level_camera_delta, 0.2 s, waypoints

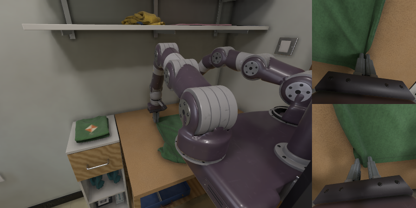R 210 512 881, 0 100 0, -93 0 -36, 24. L -1 514 774, 0 100 0, -93 0 -36, 6. Base. Camera 1322, 0 46 89, 100 0 0

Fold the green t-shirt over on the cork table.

R501505500500500500518 L500505500500500500537 B500500500
